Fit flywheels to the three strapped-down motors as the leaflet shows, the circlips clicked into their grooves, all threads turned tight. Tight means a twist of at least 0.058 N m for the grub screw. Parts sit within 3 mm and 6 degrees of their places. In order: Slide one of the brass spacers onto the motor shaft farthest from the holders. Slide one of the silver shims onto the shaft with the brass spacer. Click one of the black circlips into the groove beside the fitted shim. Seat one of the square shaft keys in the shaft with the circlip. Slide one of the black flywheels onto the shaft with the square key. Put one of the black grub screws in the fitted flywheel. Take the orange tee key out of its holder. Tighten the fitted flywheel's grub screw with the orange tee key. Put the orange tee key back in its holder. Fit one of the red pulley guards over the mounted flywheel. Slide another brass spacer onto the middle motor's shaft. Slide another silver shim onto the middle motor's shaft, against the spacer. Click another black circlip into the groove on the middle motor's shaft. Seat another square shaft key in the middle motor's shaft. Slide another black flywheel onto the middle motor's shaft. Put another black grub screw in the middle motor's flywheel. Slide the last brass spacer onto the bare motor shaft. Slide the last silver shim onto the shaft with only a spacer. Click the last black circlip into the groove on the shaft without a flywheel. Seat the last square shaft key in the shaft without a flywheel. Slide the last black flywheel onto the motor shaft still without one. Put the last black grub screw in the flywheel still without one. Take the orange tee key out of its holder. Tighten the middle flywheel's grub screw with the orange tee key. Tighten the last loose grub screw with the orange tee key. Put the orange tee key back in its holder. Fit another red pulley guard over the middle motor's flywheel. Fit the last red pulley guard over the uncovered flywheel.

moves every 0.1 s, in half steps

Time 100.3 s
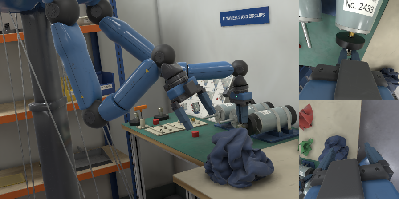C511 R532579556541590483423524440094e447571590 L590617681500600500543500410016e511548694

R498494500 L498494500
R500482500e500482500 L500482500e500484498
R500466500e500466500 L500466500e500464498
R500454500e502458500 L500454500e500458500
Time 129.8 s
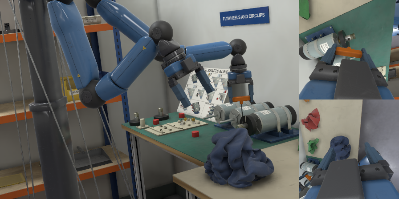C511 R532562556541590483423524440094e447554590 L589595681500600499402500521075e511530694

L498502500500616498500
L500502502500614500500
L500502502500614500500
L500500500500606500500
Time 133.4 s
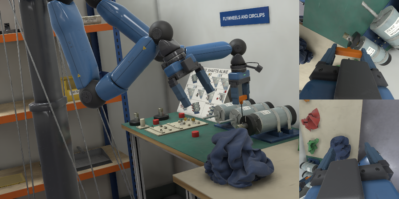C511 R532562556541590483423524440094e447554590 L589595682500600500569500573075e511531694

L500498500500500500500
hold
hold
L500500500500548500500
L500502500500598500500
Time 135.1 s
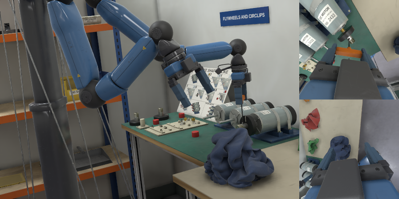C511 R532562556541590483423524440094e447554590 L590595681500600500448500415075e511531694

L498502500500616500500
L498502500500616500500
L498502500500616500500
L498502500500616500500
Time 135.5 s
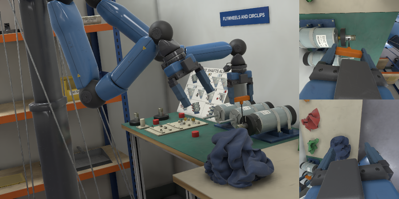C511 R532562556541590483423524440094e447554590 L589595681500600499401500488075e511531694

L498502500500616500500
L498502500500614500500
L498502500500614500500
L500502502500616500500
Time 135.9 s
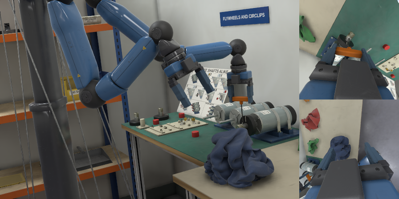C511 R532562556541590483423524440094e447554590 L589595681500600500428500569075e511531694

L500502502500616500500
L500502502500606500500
L500498500500558498500
L500494500500508500500
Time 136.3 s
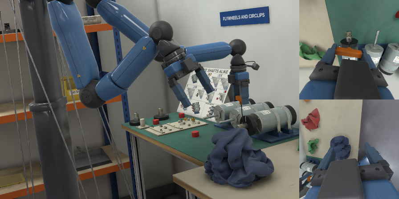C511 R532562556541590483423524440094e447554590 L589595681500600500479500598075e511531694

L500492500500488500500
L500488500500478500500
L500488500500442500500
L500494498500406500500
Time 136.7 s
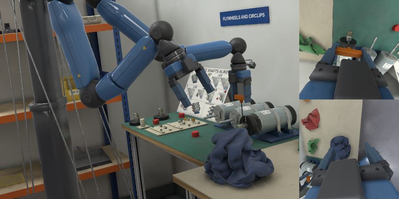C511 R532561556541590483423524440094e447554590 L589593681500600500447500585075e511531694

L498500498500390500500
L500500500500388500500
L500500500500388500500
L502500500500388500500
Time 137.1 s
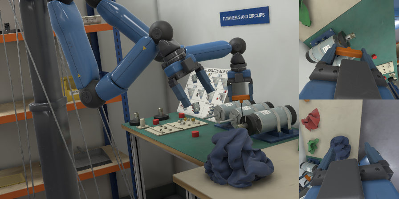C511 R532562556541590483423524440094e447554590 L589593681500600500401500515075e510531694

L500500500500388500500
L500498500500388500500
L500498500500388500500
L500500500500386500500
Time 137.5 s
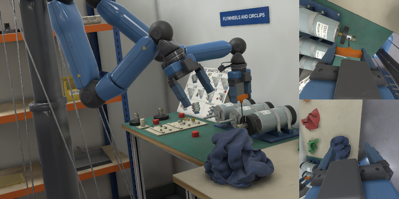C511 R532562556541590483423524440094e447554590 L590593681500600500425500434075e511531694

L500500500498388500500
L500500500498388500500
L502498500500388500500
L500498500500386500500
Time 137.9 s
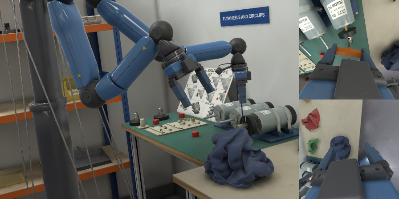C511 R532562556541590483423524440094e447554590 L590593681501600500502500400075e511531694

L500498502500386500500
L498500502500388500500
L500498502498388500500
L500500500498388500500
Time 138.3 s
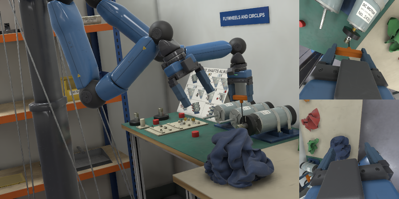C511 R532562556541590483423524440094e447554590 L590593681500600500578499438075e511531694

L500500500500388500500
L498498500500388500500
L498498502500386500500
L498500502500388500500
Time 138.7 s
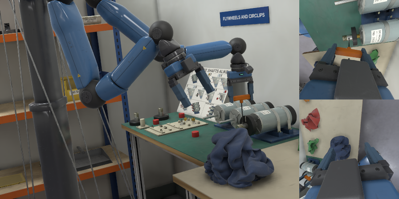C511 R532562556541590483423524440094e447554590 L590593682500600500598500520075e511531694

L498500500500388500500
L498500500500396500500
L498504500500436500500
L500508500500478500500
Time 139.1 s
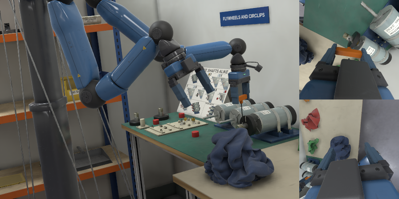C511 R532562556541590483423524440094e447554590 L589594682500600500569500572075e510531694

L500506500
hold
hold
L500500500500542500500
L500502500500586500500
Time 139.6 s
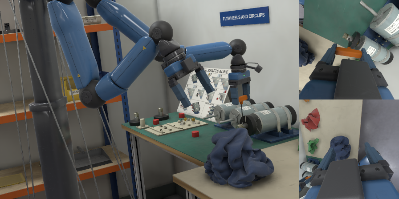C511 R532562556541590483423524440094e447554590 L589595682500600500578500563075e511531694

L500502500500600500500
L500502500500602500500
L500502500500602500500
L500502500500600500500
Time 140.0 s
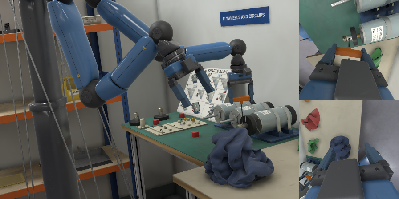C511 R532562556541590483423524440094e447554590 L590595682500600500599500490075e511531694

L500502500500600500500
L500502500500602500500
L500502500500602500500
L500502500500600500500
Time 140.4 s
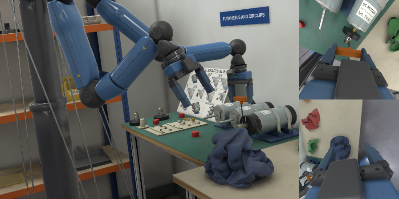C511 R532562556541590483423524440094e447554590 L590595681501600500563500422075e511531694

L500502498500600500500
L500502498500602500500
L500502498500602500500
L500502500500602500500
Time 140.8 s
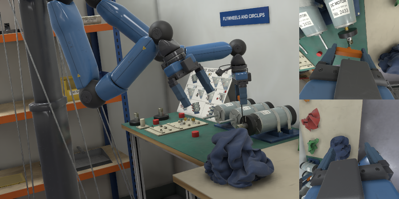C511 R532562556541590483423524440094e447554590 L590595681500600500490500400075e511531694

L500502500500602500500
L498502500500598500500
L498502500500582500500
L498502500500566500500
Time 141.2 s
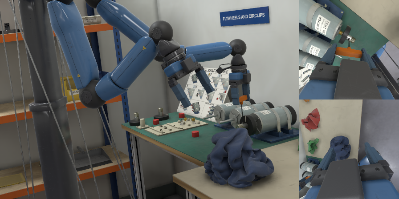C511 R532562556541590483423524440094e447554590 L590595681500600499427500432075e511531694

L498502500500558500500
L498502500500556500500
L500502500500558500500
L500502500502558500500
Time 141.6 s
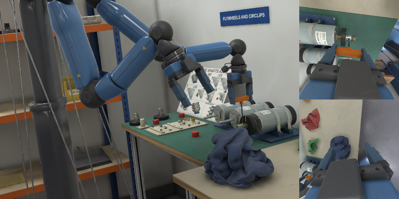C511 R532562556541590483423524440094e447554590 L589595681500600499404500471075e511531694

L500502500500556500500
L500502500500556500500
L498502500500556500500
L498502500500556500500
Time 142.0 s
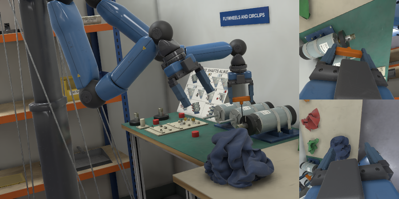C511 R532562556541590483423524440094e447554590 L589595681500600500401500514075e511531694

L498502500500558500500
L498502502500558500500
L500502502500556500500
L500502502500556500500
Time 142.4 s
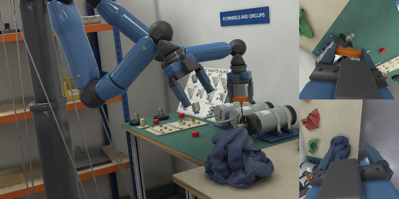C511 R532562556541590483423524440094e447554590 L589595681500600499417500555075e511531694

L500502500500558500500
L498502500500558500500
L498502500500558498500
L500502502500558500500
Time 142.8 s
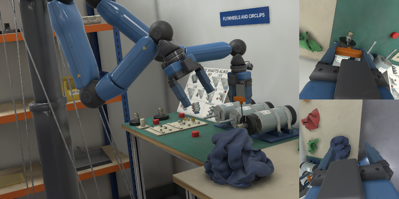C511 R532562556541590483423524440094e447554590 L589595681500600500448500585075e510531694

L500502502500558500500
L500502502500554498500
L500502500500534498500
hold
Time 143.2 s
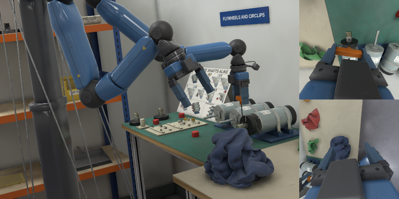C511 R532562556541590484423524440094e447554590 L589595681500600500481500598075e511531694

hold
L500500500500484500500
L500496500500470500500
L500494500500476500500
